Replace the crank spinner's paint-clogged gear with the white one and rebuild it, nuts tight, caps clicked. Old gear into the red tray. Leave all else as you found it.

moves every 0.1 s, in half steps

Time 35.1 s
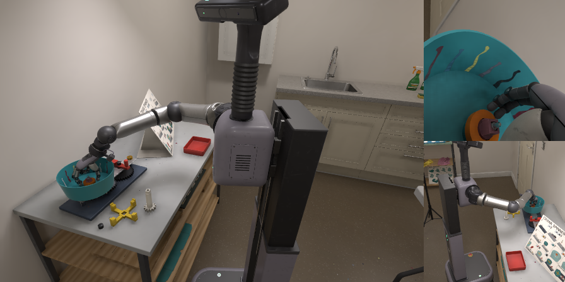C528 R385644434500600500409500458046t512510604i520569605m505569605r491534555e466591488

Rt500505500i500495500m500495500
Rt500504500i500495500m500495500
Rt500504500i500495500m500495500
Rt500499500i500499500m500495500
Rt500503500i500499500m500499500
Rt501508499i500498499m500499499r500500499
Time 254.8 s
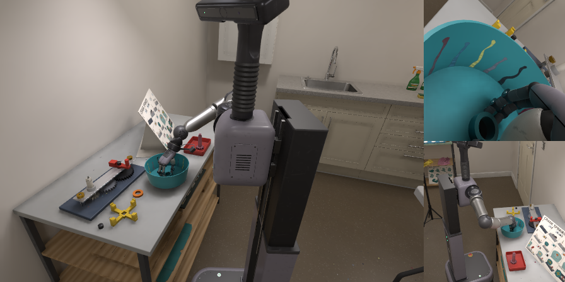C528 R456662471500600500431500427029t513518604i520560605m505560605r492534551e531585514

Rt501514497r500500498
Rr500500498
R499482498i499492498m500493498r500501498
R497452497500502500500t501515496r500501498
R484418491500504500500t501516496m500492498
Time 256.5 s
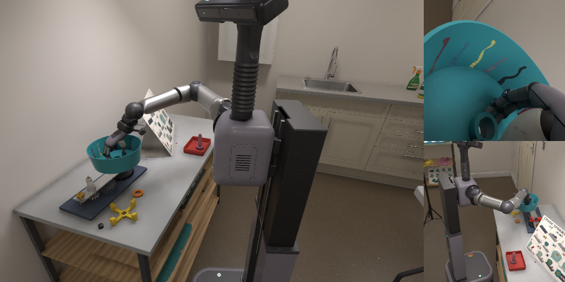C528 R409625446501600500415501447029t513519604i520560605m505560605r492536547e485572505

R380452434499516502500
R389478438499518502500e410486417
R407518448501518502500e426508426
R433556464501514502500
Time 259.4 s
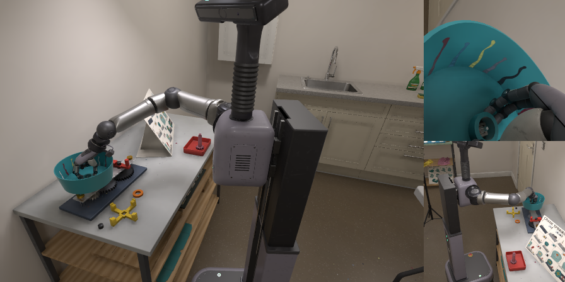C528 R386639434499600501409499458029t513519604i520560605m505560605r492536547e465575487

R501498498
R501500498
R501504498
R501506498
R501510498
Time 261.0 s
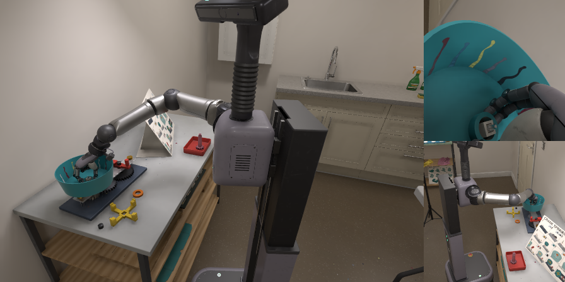C528 R385643434499600501409500459029t513519604i520560605m505560605r492536547e464577486

R503512497e498514499
R502510499
R502504499500500500500
hold
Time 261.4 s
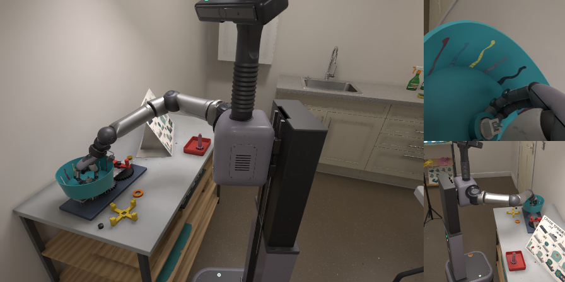C528 R385645433499600501409500459029t513519604i520560605m505560605r492536547e464579486

hold
R501506496
R501516498t501513497i499493499m500493498
R501516498t500504499i500498499m500498499
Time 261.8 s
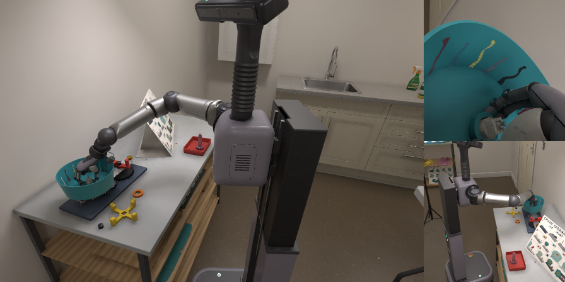C528 R385646434499600501409500459029t513518604i520560605m505560605r492536547e464579486

Rt500499500i500501500m500501500
R503500497t500498500i500502500m500502500
Rt500497500i500503500m500503500
Rt500496500i500504500m500504500
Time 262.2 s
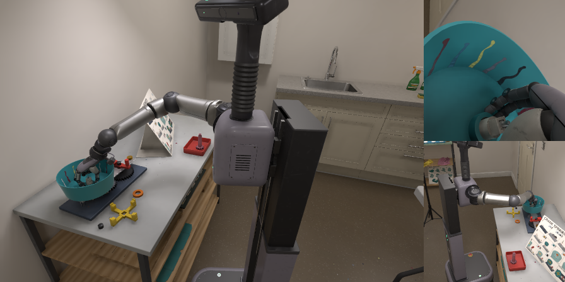C528 R385647433499600501409500459035t513515604i521563605m505563605r492536547e464580486

Rt500491500i500509500m500510500r500499504
Rr500498505
Rr500498505
Rr500499504
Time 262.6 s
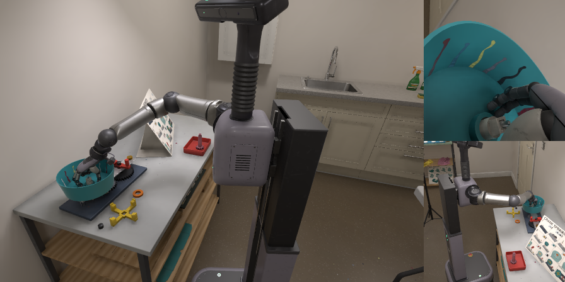C528 R385647433499600501409500459051t512508604i521571605m505572605r492534552e464580486

Ri499501500r500500503
hold
hold
Rr500500501
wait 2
R502468499
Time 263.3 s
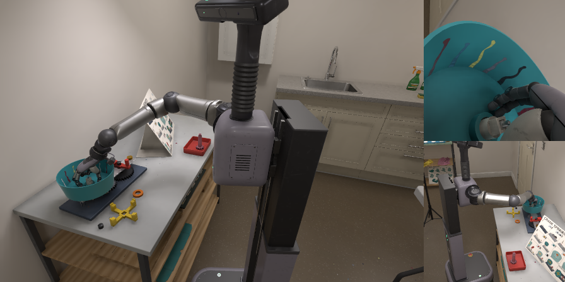C528 R385647433499600501409500459052t513507604i520571605m505572605r492534555e464580486

R506436500t500496500i500504500m500504500
R522404502
R543392509e540452543
R575400516e556460558
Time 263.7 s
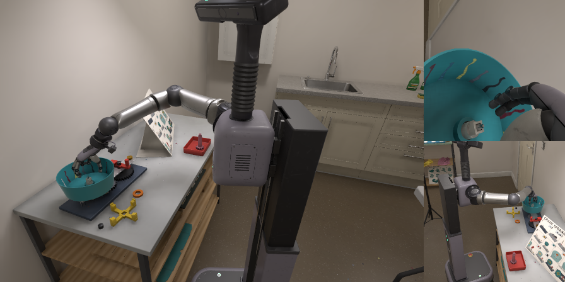C528 R389633434499600501409499459059t512503604i520575605m505575605r492534555e467574489

R600422521e572472569
R621452527499500498500e584486575
R631474528e591500573
R635492529
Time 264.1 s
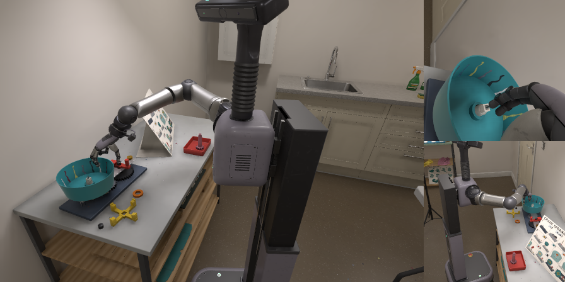C528 R408625439499600500409499459060t512503604i520575605m505576605r492534555e480570501

R633508529
R614540525
R588576520
R554608509
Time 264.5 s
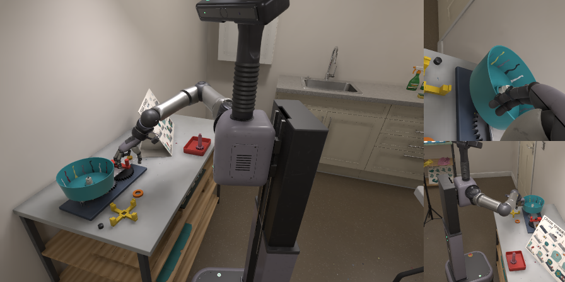C528 R425630443499600500409499459060t512503604i520575605m505576605r492534555e494574510

R528624504
R511624499501500498500
R505612497
R502576499
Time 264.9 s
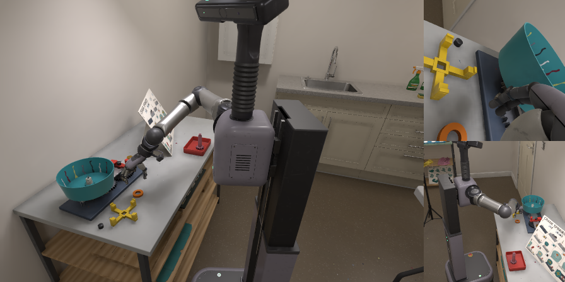C528 R428652444500600500409500459060t512503604i520575605m505576605r492534555e492579509

R502540499
hold
hold
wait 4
R498500499
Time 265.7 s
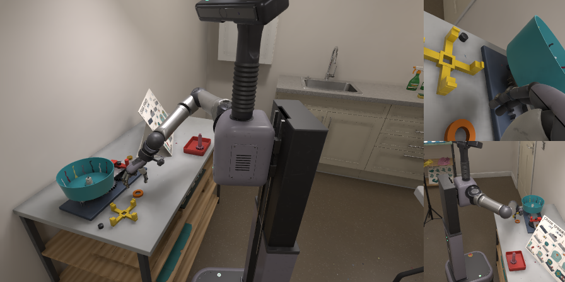C528 R428655444500600500409500459060t512503604i520575605m505576605r492534555e491581508

hold
hold
hold
hold
R501524498
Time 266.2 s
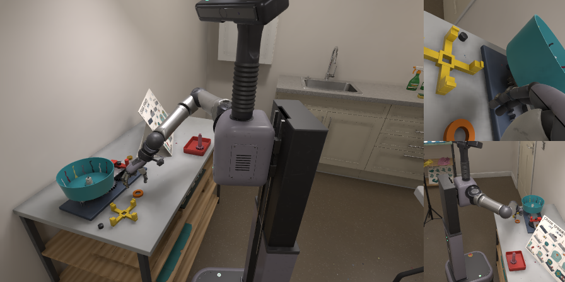C528 R428655444500600500409500459060t512503604i520575605m505576605r492534555e491581508

R501548498
R502566499
R503566497
R502548499
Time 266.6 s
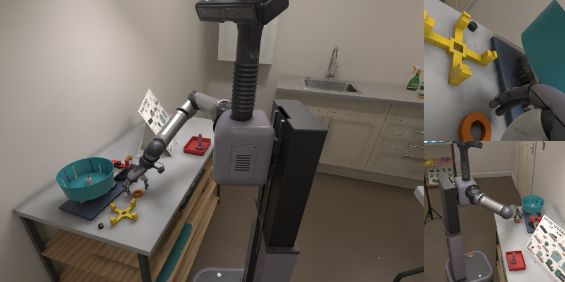C528 R428665444500600500409500459060t512503604i520575605m505576605r492534555e488584507

hold
R501508498
Rt500505500i500496500m500496500
Rt500506500i500495500m500495500
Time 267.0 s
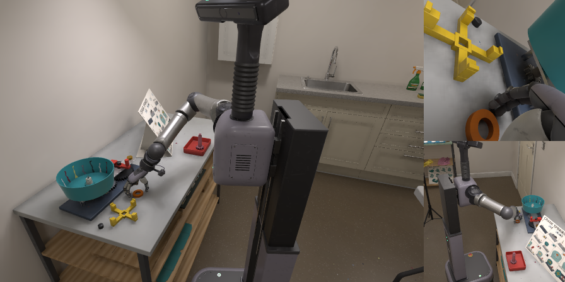C528 R428667444500600500409500459056t513505604i520573605m505574605r492534555e487585506

Ri500495500m500495500
Rt500505500i500495500m500495500
Rt500505500i500495500m500495500
Ri500495500m500495500
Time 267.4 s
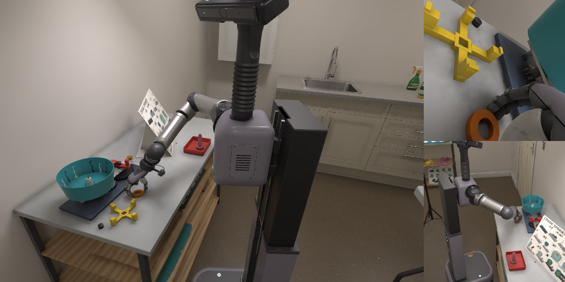C528 R428667444500600500409500459043t513511604i520567605m505568605r492534555e487585506

Rt500504500i500495500m500495500
Rt500504500i500495500m500495500
Rt500499500i500495500m500495500
Rt500501500i500499500m500499500
Rt500507499i500499499m500498499r500500499
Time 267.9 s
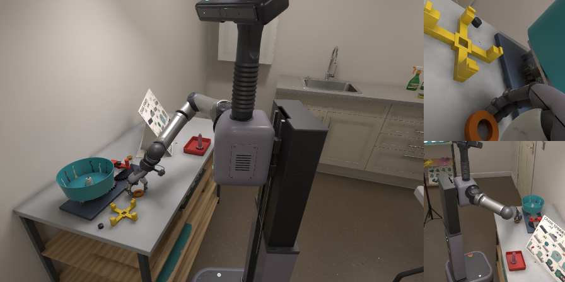C528 R428667444500600500409500459039t512511605i520563605m505563606r492534555e487585506

Rt501513498i500498499m500498498r500500497
Rt501513498i500496499m500496498
Ri499494500m500494499
Rt500507500i499495500m500495500r500500498
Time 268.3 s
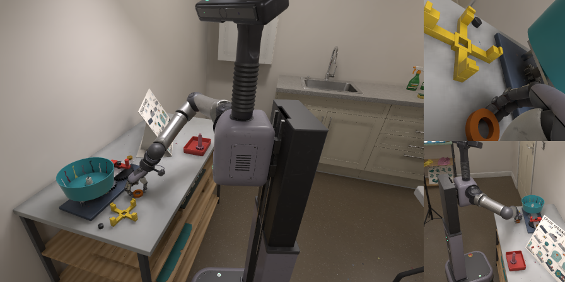C528 R428667444500600500409500459037t513515604i520564605m505564605r492534553e487585506

Rr500500498
Rt500507499r500500498
Rm500497499r500500498
hold
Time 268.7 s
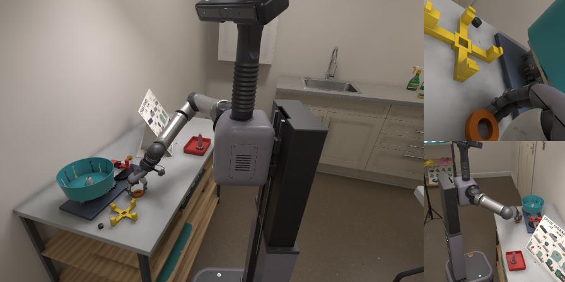C528 R428667444500600500409500459037t513514604i520563605m505563606r492534550e487585506

R501484498r500501498
R501456498
R501422498e527474516
R501392498e534466520
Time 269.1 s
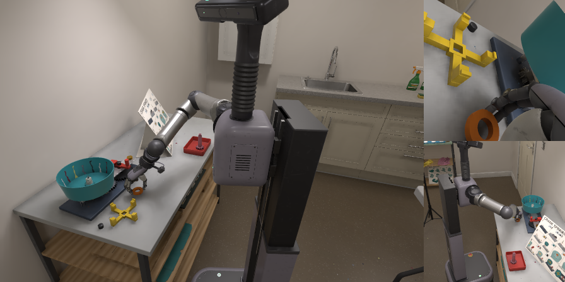C528 R428662444500600500409500459037t513514604i520563605m505563605r492535548e489583507

R501374498r500501499
R501366498
R493368496t501510499i500495499m500496499
R476372491t501511499i500494499m500495499
